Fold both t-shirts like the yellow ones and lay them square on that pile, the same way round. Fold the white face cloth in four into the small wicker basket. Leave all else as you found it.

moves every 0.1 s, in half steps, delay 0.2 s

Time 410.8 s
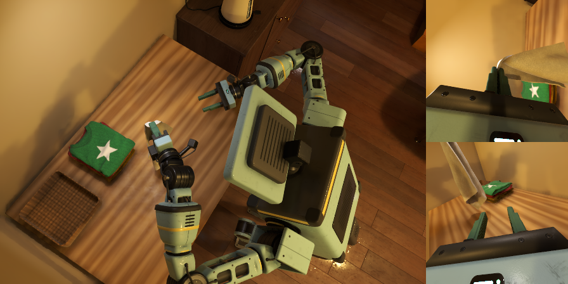C568 R520809411408521465464499593045e635798471 L477754361458528586512596475003e510766243

hold
hold
hold
hold
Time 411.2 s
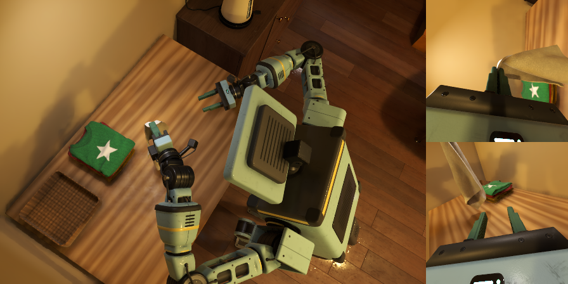C568 R520809411408521465464499593045e635798471 L477754361458528586512596475003e510766243

hold
hold
hold
hold
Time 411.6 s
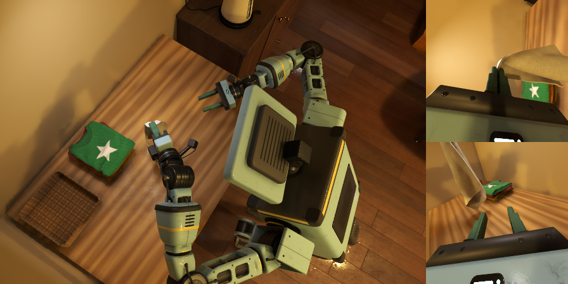C568 R520809411408521465464499593045e635798471 L477754361458528586512596475003e510766243

hold
hold
hold
hold
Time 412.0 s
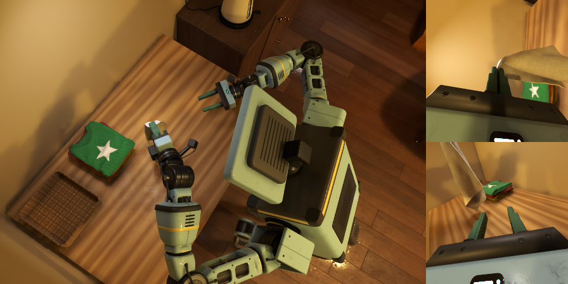C568 R520809411408521465464499593045e635798471 L477754361458528586512596475003e510766243

hold
hold
hold
hold
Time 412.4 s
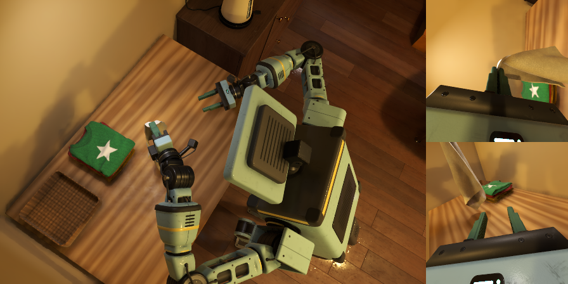C568 R520809411408521465464499593045e635798471 L477754361458528586512596475003e510766243

hold
hold
hold
hold
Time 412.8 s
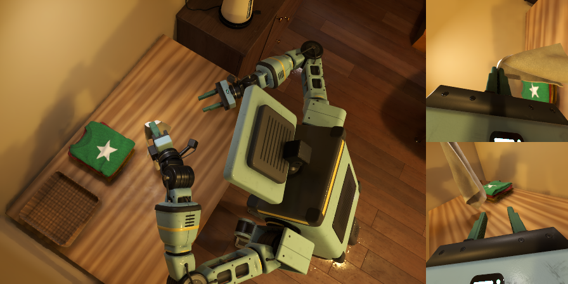C568 R520809411408521465464499593045e635798471 L477754361458528586512596475003e510766243

hold
hold
hold
hold
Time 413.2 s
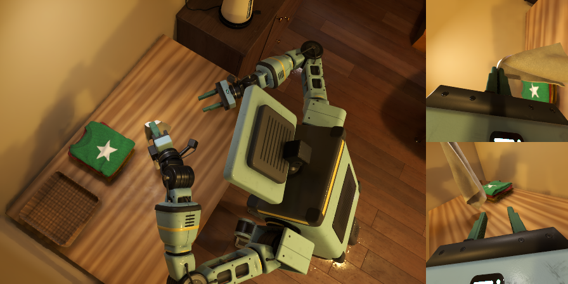C568 R520809411408521465464499593045e635798471 L477754361458528586512596475003e510766243

hold
hold
hold
hold
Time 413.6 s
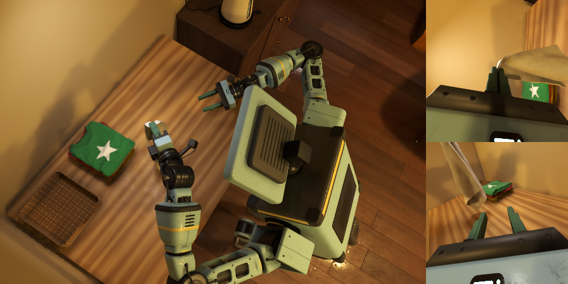C568 R520809411408521465464499593045e635798471 L477754361458528586512596475003e510766243

hold
hold
hold
hold
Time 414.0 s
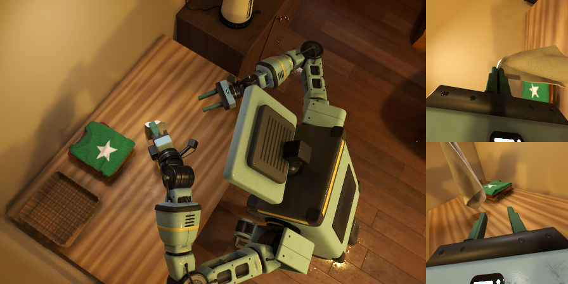C568 R520809411408521465464499593045e635798471 L477754361458528586512596475003e510766243

hold
hold
hold
hold
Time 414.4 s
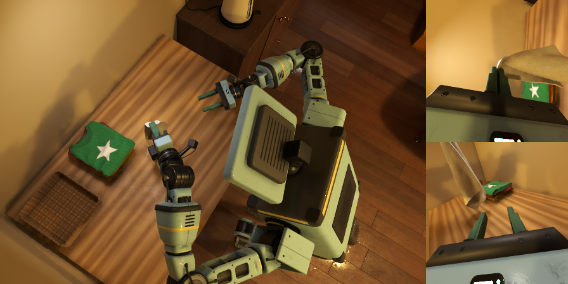C568 R520809411408521465464499593045e635798471 L477754361458528586512596475003e510766243

hold
hold
hold
hold
hold
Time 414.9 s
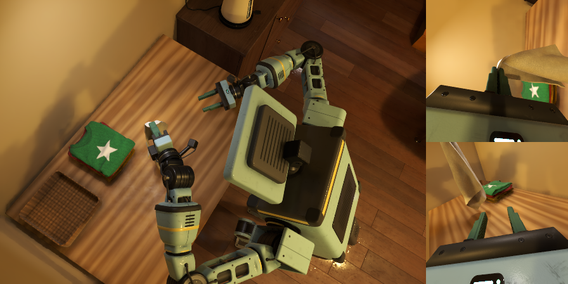C568 R520809411408521465464499593045e635798471 L477754361458528586512596475003e510766243

hold
hold
hold
hold
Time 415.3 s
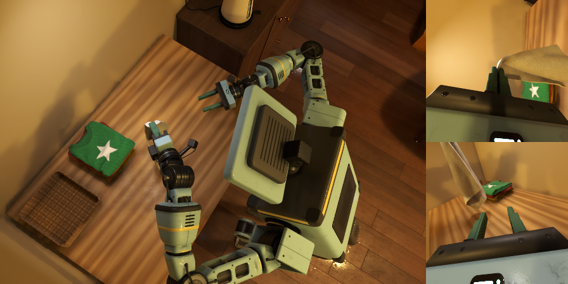C568 R520809411408521465464499593045e635798471 L477754361458528586512596475003e510766243

hold
hold
hold
hold
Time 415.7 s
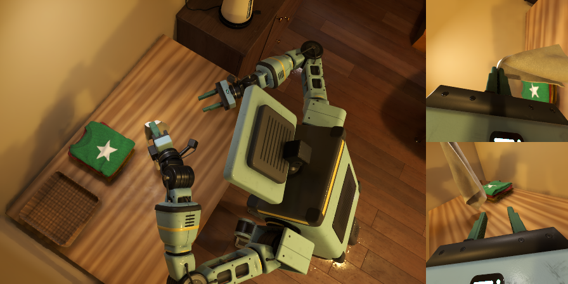C568 R520809411408521465464499593045e635798471 L477754361458528586512596475003e510766243

R496500499500496500500
R494500501498492500500
R494500501498492500500
R493500503500492500500
R494500501500488500500
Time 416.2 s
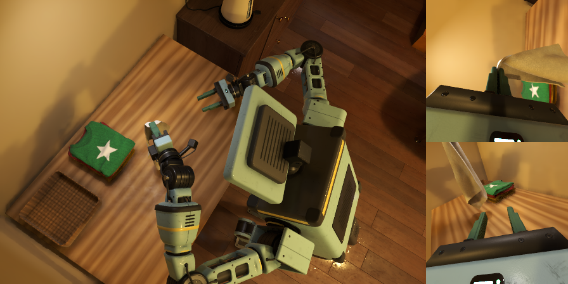C568 R519809411410520462461500592045e635798471 L477754361458528586512596475003e510766243

R494498499498486502500
R495500495498486502500
R492500500500488502500e490470500
R489498504500492500500e490496500 Le500498498
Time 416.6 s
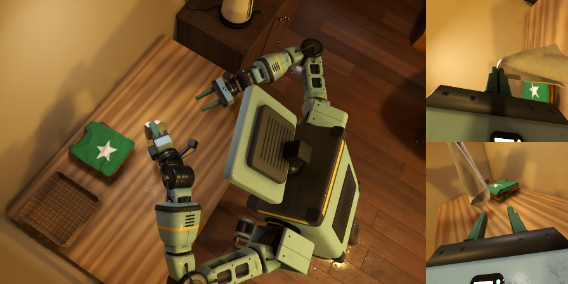C568 R518809411413519454453501588045e634795472 L477754361458528586512596475003e510766243

R491500502500494500500e492532498
R498502500498490500500e498550500
R498498500498490502500
R496498499500490502500
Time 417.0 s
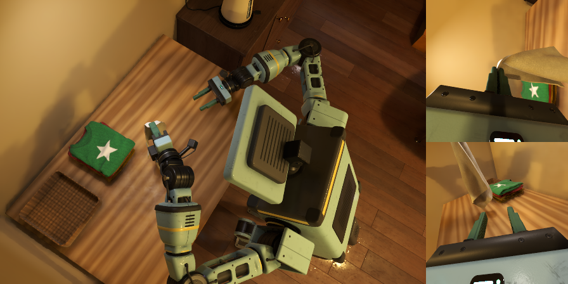C568 R516809411416519449448501585045e632795472 L477755361458528586512596475003e510766243

R494498499500490502500
R488500500498484502500
R482498499498476502500
R478498500498474502500
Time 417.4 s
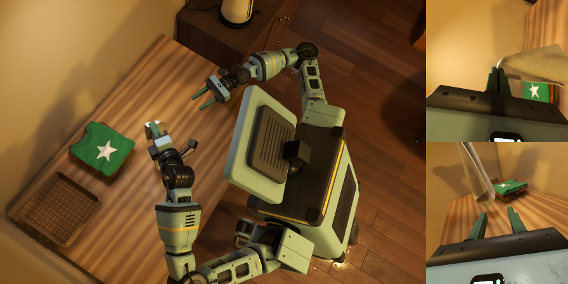C568 R515809411421518442441501581045e631801471 L477754361458528586512596475003e510766243

R478496500497474504500
R476496499495474503500
R476498499495474503500
R476498497497474504500
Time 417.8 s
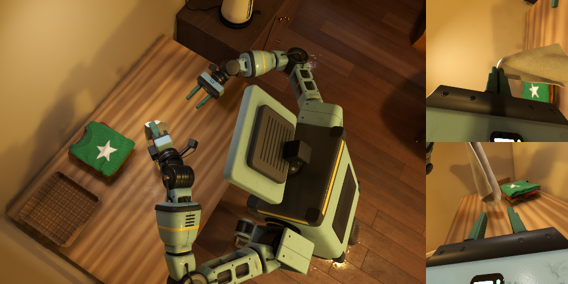C568 R510808412433515427427501568045e623809470 L477754361458528586512596475003e510766243

R476498495498474502500
R479496494498474502500e439522476
R479498494498474502500e440522472
R481500492498474502500e439520468
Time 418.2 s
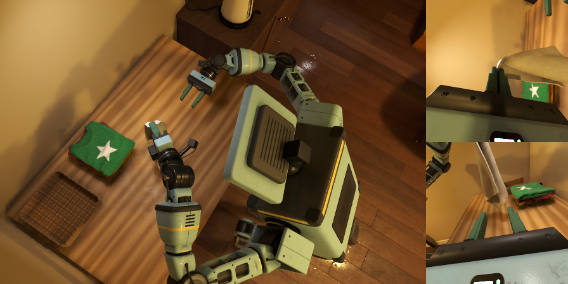C568 R505808411449512415415501552045e610815466 L477754361458528586512596475003e510766243

R484498489497476504500e441514468
R481498484498482502500e447510469
R477498479498486500500e452502473
R474498475498488500500
